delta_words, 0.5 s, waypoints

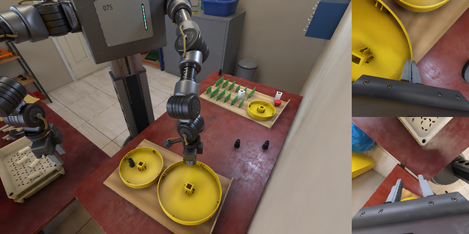R -455 529 380, 0 100 0, -29 0 96, 42. L 30 626 407, 0 100 0, 13 0 99, 1. Base. Camera 679, -3 68 74, 100 5 0

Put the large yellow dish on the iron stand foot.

R right 0 L right 33 up 130 away 67 cw 34 close 1 B500500500
